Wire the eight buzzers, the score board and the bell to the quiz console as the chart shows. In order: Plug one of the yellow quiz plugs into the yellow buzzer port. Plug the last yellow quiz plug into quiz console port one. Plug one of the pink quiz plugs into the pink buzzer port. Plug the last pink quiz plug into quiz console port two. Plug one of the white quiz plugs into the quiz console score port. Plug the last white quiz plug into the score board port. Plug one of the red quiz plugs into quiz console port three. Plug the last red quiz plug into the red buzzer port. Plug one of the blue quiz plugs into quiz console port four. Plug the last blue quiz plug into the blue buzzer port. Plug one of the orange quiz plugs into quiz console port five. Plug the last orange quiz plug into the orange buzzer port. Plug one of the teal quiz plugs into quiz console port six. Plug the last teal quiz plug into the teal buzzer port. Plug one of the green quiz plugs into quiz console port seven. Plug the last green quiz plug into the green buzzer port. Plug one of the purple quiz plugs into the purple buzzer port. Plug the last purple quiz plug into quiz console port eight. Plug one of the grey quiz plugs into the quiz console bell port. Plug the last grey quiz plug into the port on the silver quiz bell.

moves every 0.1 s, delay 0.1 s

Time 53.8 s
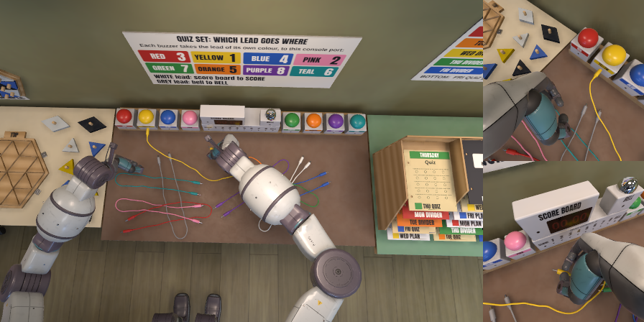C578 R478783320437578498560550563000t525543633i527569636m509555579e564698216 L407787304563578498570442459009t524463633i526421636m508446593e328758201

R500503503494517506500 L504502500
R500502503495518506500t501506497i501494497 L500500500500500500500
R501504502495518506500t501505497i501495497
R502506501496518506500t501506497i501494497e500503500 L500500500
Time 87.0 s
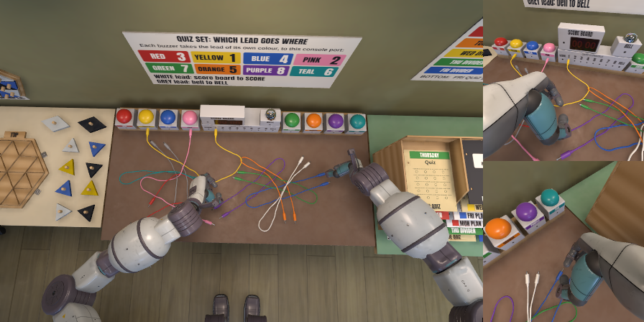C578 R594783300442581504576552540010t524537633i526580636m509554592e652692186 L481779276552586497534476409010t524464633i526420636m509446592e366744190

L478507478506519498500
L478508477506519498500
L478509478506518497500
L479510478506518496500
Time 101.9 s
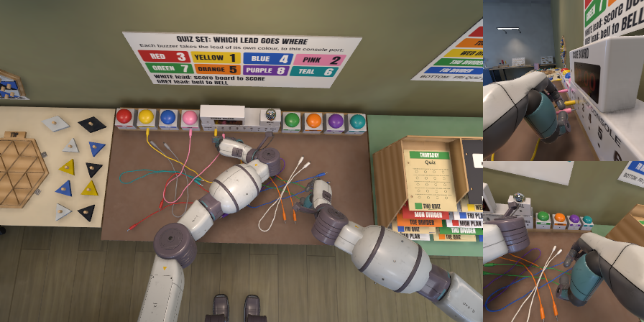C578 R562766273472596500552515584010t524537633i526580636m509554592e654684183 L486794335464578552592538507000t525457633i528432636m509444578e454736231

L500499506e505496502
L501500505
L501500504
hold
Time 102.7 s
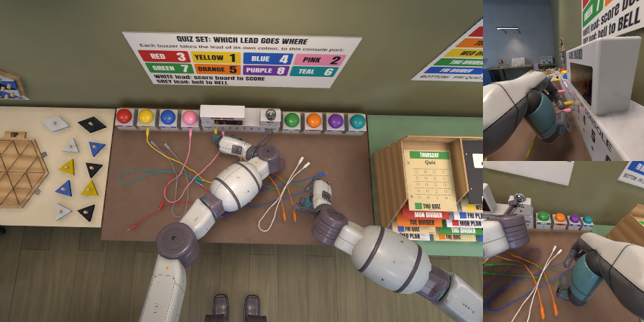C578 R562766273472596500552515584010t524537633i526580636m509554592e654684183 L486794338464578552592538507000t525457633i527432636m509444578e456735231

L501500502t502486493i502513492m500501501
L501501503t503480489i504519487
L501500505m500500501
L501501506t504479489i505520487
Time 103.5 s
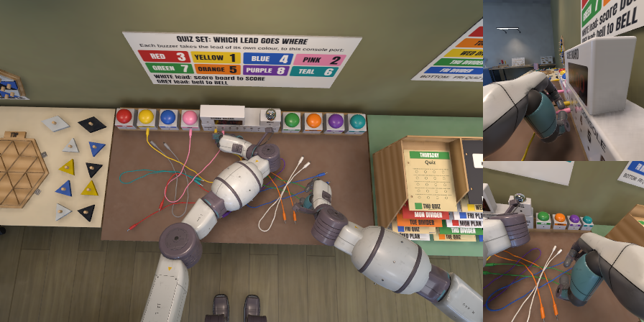C578 R562766272472596500552515584010t524537633i526580636m509554592e654684183 L487794339464577552592538507000t525455633i527431637m509444579e459734231

hold
L500502504
L499502504
L499501504
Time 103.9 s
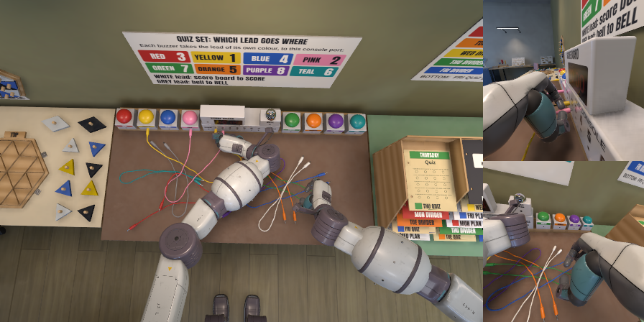C578 R562766273472596500552515584010t524537633i526580636m509554592e654684183 L486794339464577552592538507000t524455633i527431637m509444579e458735231

L500500505
L500499505
L501499504
L502499504
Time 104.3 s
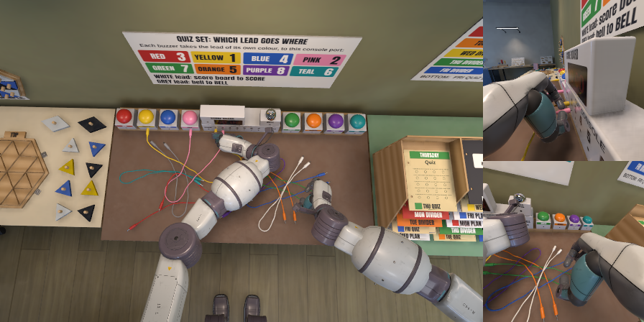C578 R562766273472596500552515584010t524537633i526580636m509554592e654684183 L486794339464577552592538507000t524455633i527431637m509444579e458734231

L502500504
L503501504
hold
L503502504
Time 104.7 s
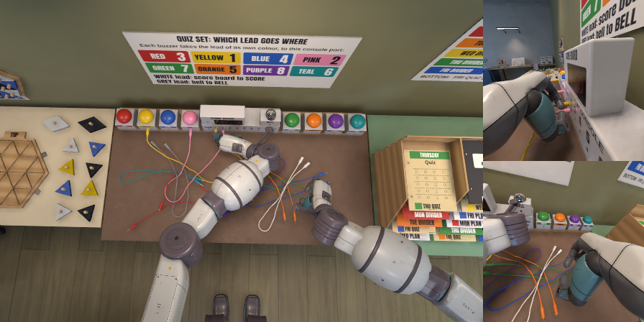C578 R562765273472596500552515584010t524537633i526580636m509554592e654684183 L487794339464577552592538507000t524455633i527431637m509444579e459734231

L502502505
L502502506
L501502507
L502502508t503481489i505521486
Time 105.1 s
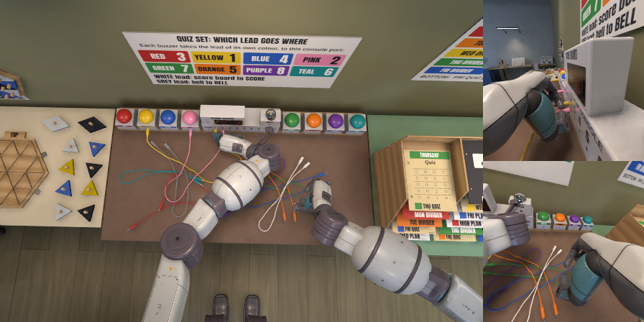C578 R562765272472596501552515584010t524537633i526580636m509554592e654684183 L487794340464577552592538507000t523455633i527431637m509444579e460734231

L502502509
L503502509
hold
hold
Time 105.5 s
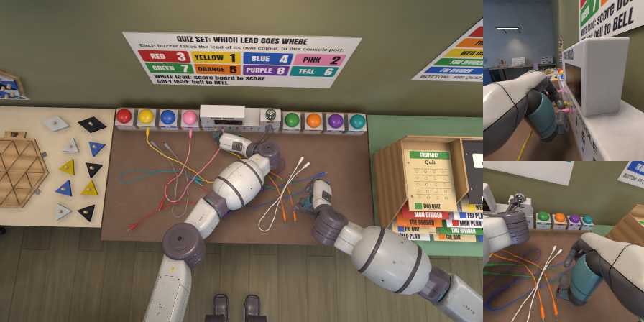C578 R562766272472596500552515584010t524537633i526580636m509554592e654684183 L487794341464577552592538508000t522455633i527430637m509444579e462734231

L502502506
hold
hold
L502502503
L501501501
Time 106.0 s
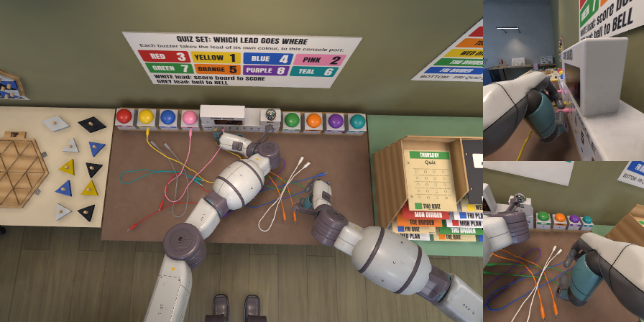C578 R562765272472596501552515584010t524537633i526580636m509554592e654684183 L487794341464577552592538507000t522455633i527430637m509444579e461734231

L501501499
L501501497
L501501497
hold
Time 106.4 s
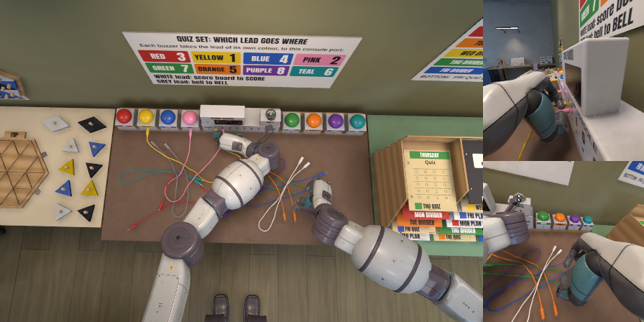C578 R562766273472596500552515584010t524537633i526580636m509554592e654684183 L487794341465577552592538507000t523455633i527431637m509444579e460734231

L501501498
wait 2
L501501499t502490495i502512493
L500500500t499500500i500501500
Lt500501500i500499500
Lt500501500
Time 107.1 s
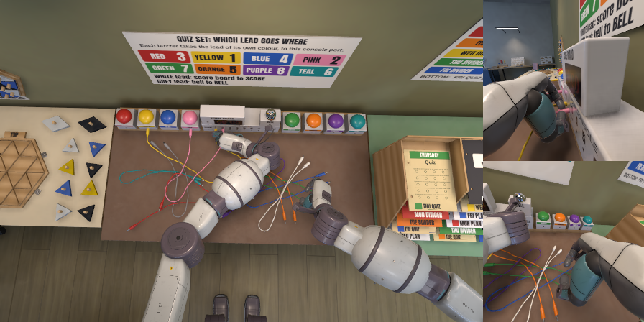C578 R562766273472596500552515584010t524537633i526580636m509554592e654684183 L487794341465578552592538507000t522456633i527430637m509444579e460734231

Lt501501500i500499500
L501500499t500502500i500499500
L502496495t500506500i499494500m500500501
L504491490t501508500i499489498m500501506
L503485485t501507500i499490498m500502509
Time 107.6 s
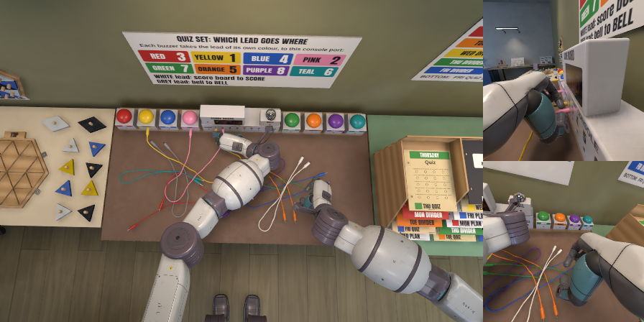C578 R562766273472596500552515584010t524537633i526580636m509554592e654684183 L487793339465578552592538507004t523460633i526426637m509444579e457734231

L501482481t501503500i500496499m500502509e476497504
L498483480500500499500t501500500m500500507e472496504
L497485480500501499500m500499505e472488507
L498486481500501499500i500501500e474467514
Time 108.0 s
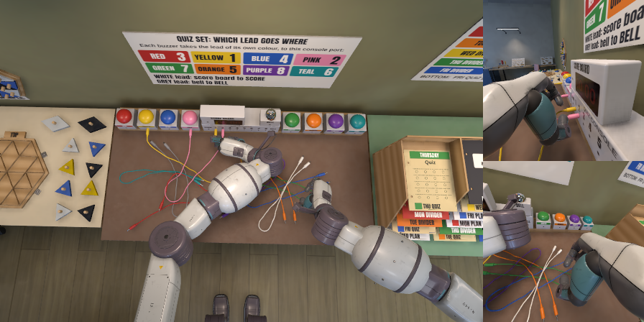C578 R562766273471596500552515584010t524537633i526580636m509554592e654684183 L487786331466578553593537506011t524464633i526419636m509446591e446733233

L496486477500502498500e471449520
L494488467499504495500e463450516
L493492463498506494500m499500501e459464508
L495493468498505494500e467479502
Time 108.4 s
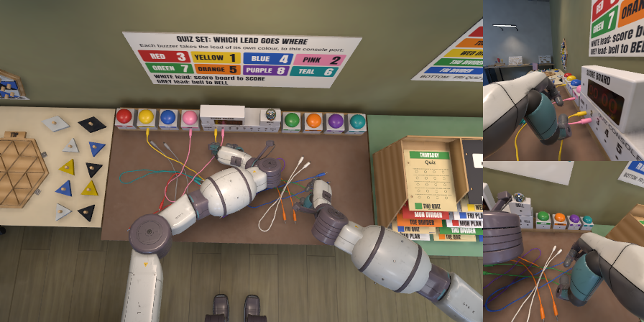C578 R562766273471596500552515584010t524537633i526580636m509554592e654684183 L487782321472578556594533502010t524464633i526420636m509445592e432715239

L497497479498503496500e479490500
L500498491498501498500
hold
hold
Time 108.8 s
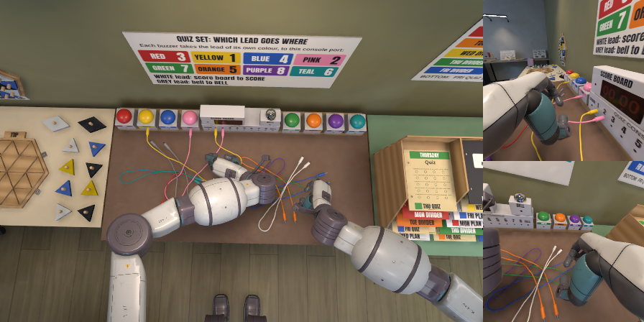C578 R562766273472596500552515584010t524537633i526580636m509554592e654684183 L486780313478580556596529497010t524464633i526420636m508446593e427713238

hold
hold
hold
L499500500
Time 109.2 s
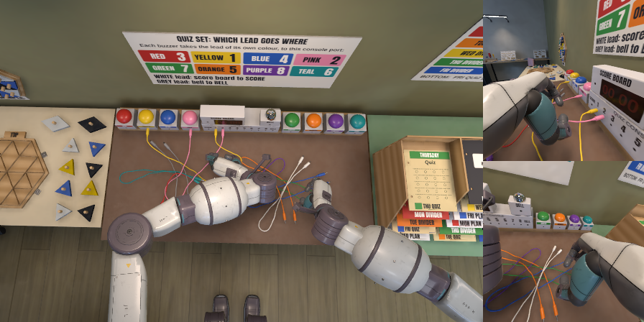C578 R562766273472596500552515584010t524537633i526580636m509554592e654684183 L486780313478580555596529497010t524464633i526420636m508446593e427713238

L499500500
hold
hold
B500499500
B500495500
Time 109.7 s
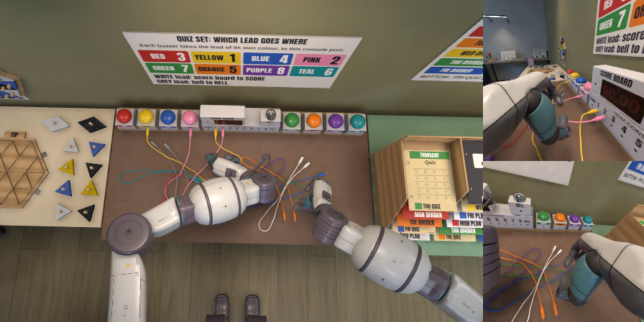C578 R562766273472596500552515584010t524537633i526580636m509554592e654684183 L485780313478580555596529497010t524464633i526420636m508446593e427713238

B500488500
B500481500
B500474499
B500469499
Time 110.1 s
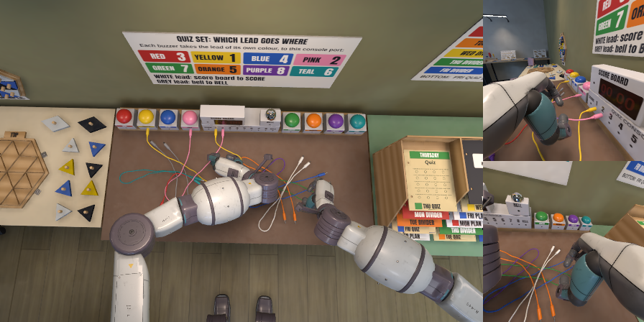C578 R568766273472596500552515584010t524537633i526580636m509554592e661684183 L492780313478580555596528497010t524464633i526420636m508446593e433713238

B500466499
B500464500
B499463500
B499463500
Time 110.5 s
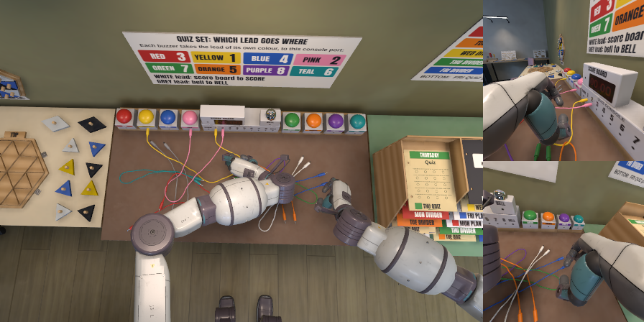C578 R583766272472596500552515584010t524537633i526580636m509554592e676684182 L507780313478580555596529497010t524464633i526420636m508446593e448713238

B500465499
B500469499
B500474499
B500479500
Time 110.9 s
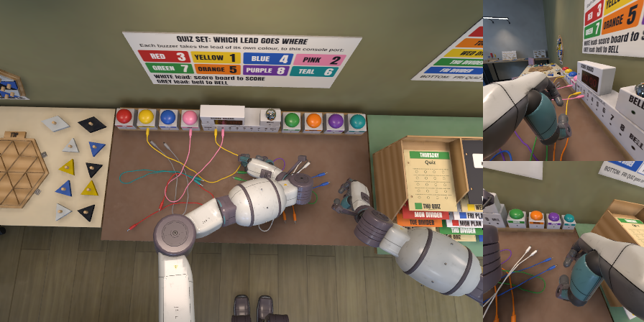C578 R597766271471596500552515584010t524537633i526580636m509554592e689684181 L521780312478580555596529497010t524464633i526420636m508446593e461713238

B500485500
B500492500
hold
hold
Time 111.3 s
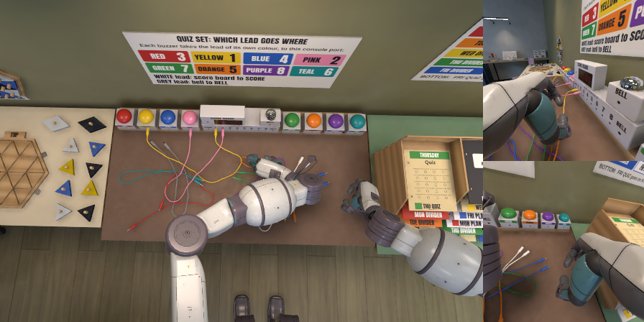C578 R601766271471596500552515584010t524537633i526580636m509554592e693684181 L525780312478580555596529497010t524464633i526420636m508446593e465713238

R498498499 L499500500
R499491495 L506499497499503499500
R500481490501499499500 L514497494499508498500
R500469483501497498500 L522494491498513496500
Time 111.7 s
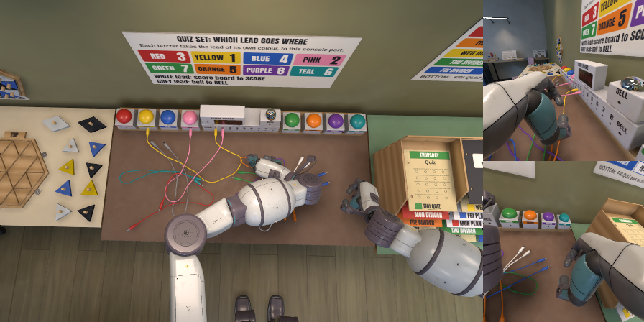C578 R601762270472596501552514584010t524537633i526580636m509554592e694683180 L527780311481581556596527492010t524464633i526420636m508446593e464712238

R498460478501496498500e508485484 L526493489497515495500e490490501
R497454475501496498500e509483482 L528493488496517494500e490489501
R497452474501497498500e508483482 L529495488496518494500e489490500
R498453474501497497500e508485482 L529499489495519494500e489493499
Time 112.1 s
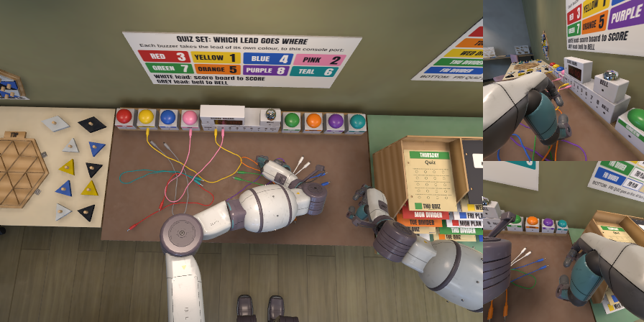C578 R600747261474597502549511587010t524537633i526580636m509554592e697677172 L538778307497584554594521472010t524464633i526420636m508446593e461708238

R498453474501496497500e507485483 L529503489495519495500e490495499
R498455475501496498500e506486484 L528508490494518495500e491498499
R498457477501497498500 L527511490494518495500e492500499
R498466482500498498500 L526514491494519496500e492501498
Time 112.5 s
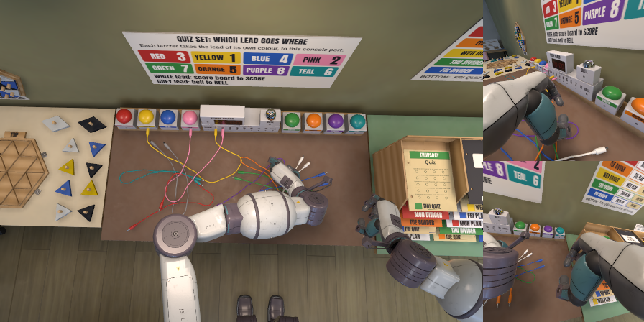C578 R600727250478597504545506589010t524537633i526580636m509554592e700671165 L552780302518587545583511446010t524464633i526420636m508446593e458707238

R499476487500498498500 L526518491494519496500e493503498
R499488494 L527522491494518496500e497506498
R500496498499499500500 L527524491494516497500e501508498
L524521493496512498500e506509499
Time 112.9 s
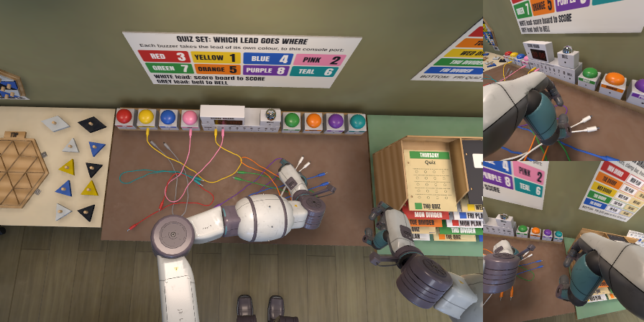C578 R600721246480598504543505590010t524537633i526580636m509554592e701669164 L562787298530589533570503428010t524464633i526420636m508446593e458709237

L518518494498507499500e508509499
L510511496e505507500
L503503499e502502500
hold
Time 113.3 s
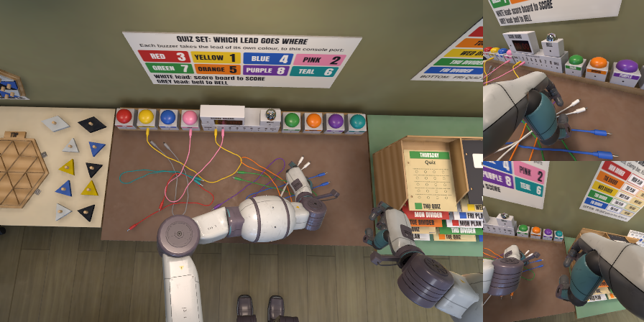C578 R600721246479598503543506590010t524537633i526580636m509554592e701669164 L568793296534590528563501422010t524464633i526420636m508446593e460712237

hold
hold
hold
hold
R501500501 L501501500
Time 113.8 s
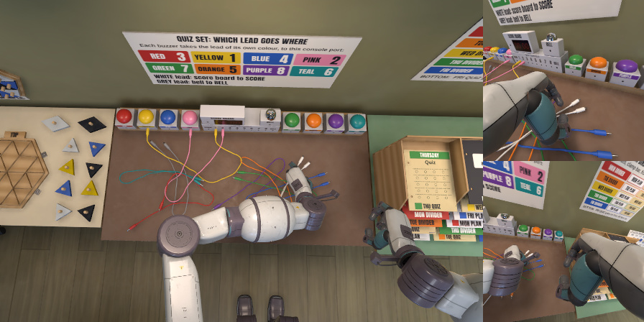C578 R600720246479598503543506590010t524537633i526580636m509554592e701669164 L568793296534590528563500422010t524464633i526420636m508446593e460712237

hold
hold
hold
L505504506
L511509513
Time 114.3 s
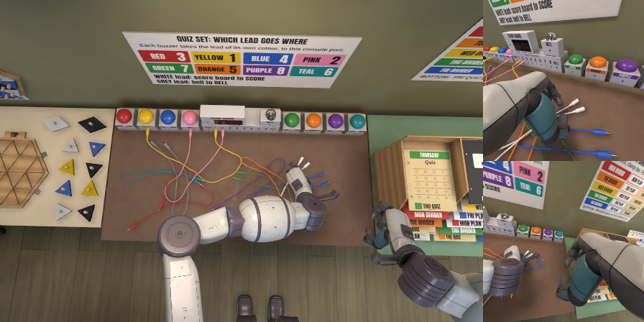C578 R600720246479598503543506590010t524537633i526580636m509554592e701669163 L569794297534590528563500423010t524464633i526420636m508446593e461712237

L517514519499500500500
L518516521e524508501
L515517518e522507501
L511516513e517508500
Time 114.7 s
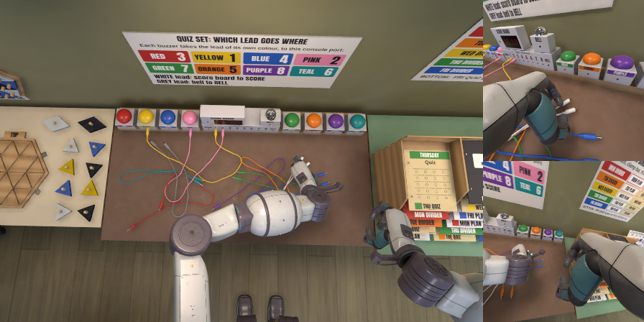C578 R600721247479598503543506590010t524537633i526580636m509554592e701669163 L576801305534590527563499422010t524464633i526420636m508446593e470715238

L507514504e511509498
L505510498e507507498
L505506494e505504499
L507505491e505504499
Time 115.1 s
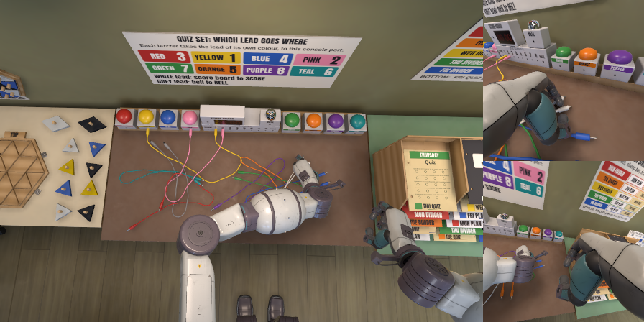C578 R600721246479598503543506590010t524537633i526580636m509554592e701669163 L578805304534590527563500422010t524464633i526420635m508446593e473718237

L508503491e505503499
R500500500 L507505492e505504499
L503508495e504505499
L501511499e502506499
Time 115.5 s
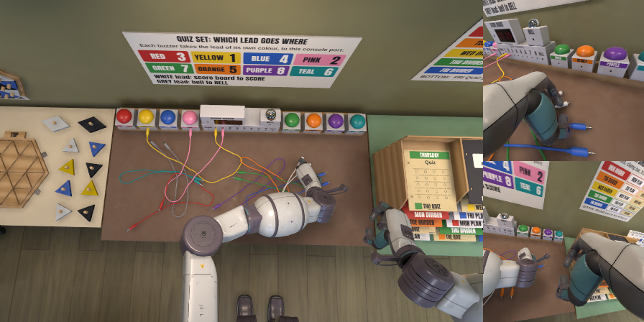C578 R600721246479598503543506590010t524537633i526580636m509554592e701669163 L581805301534590528563500422009t524464633i527422634m508446593e475719237

L499510501i499497502e501505499
hold
Li498495504
Li498494504
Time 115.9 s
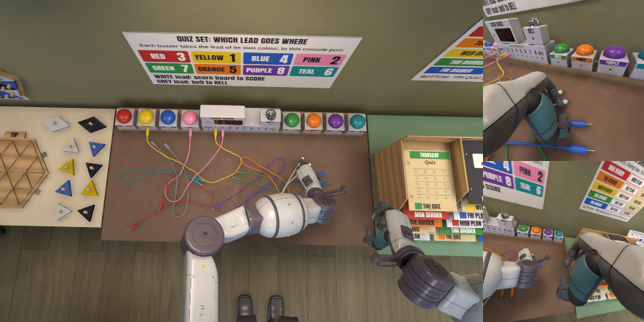C578 R600720246479598503543506590010t524537633i526580636m509554592e701669163 L581806301534590528563501422008t524463633i527423633m508446593e476720237

Li498493504
Li498493504
Li498493505
hold
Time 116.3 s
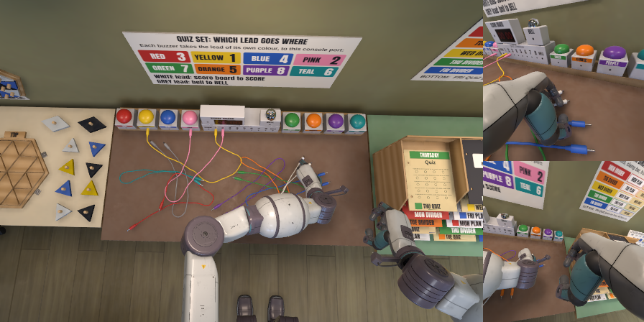C578 R600720246479598503543506590010t524537633i526580636m509554592e701669163 L581806301533590529563501422009t524463633i527422634m508446593e476720237

Li497493505
hold
Li498493504
Li498493504
